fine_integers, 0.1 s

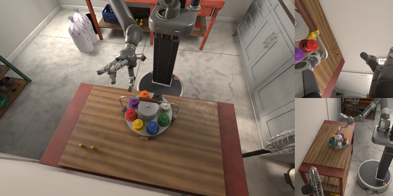R 631 -97 295, 93 7 -36, 36 -33 87, 108, tips 0 -71 176, 30 125 157, 0 60 178, -30 123 159. Base. Camera 969 148 834, -47 -16 -87, -29 96 -2
63067,-9690,29498,17552,13065,12718,10815,0,-7128,17644,3035,12454,15717,0,6017,17812,-3034,12275,15882,0,0,0

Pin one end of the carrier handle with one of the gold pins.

64662,-11392,31192,19420,12542,12266,9074,0,-6328,17544,3034,12473,15728,0,4817,17812,-3034,12499,15722,-15,1,2
